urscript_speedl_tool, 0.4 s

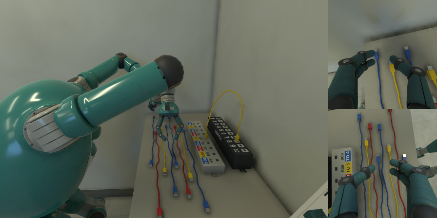R 21 363 677, 4 87 -50, -100 6 1, 32, tips 0 -25 145, 12 24 146, -12 24 146. L -49 399 1135, -2 73 68, 97 18 -16, 32, tips 0 25 146, 12 -24 147, -12 -24 147. Base. Camera 479, 0 33 94, 100 1 0

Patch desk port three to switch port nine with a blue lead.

speedl(in_tool([-0.013, 0.090, 0.035, -0.11, 0.42, -0.55]), a=5) # right
rq_move(189) # right
set_thumb([0.000, 0.000, 0.000]) # right
set_index([0.000, 0.000, 0.000]) # right
set_middle([0.000, 0.000, 0.000]) # right
speedl(in_tool([-0.010, -0.036, 0.050, 0.07, 0.26, 0.37]), a=5) # left
rq_move(190) # left
set_thumb([0.000, 0.000, 0.000]) # left
set_index([0.000, 0.000, 0.000]) # left
set_middle([0.000, 0.000, 0.000]) # left
set_base([0.000, 0.000, 0.000])
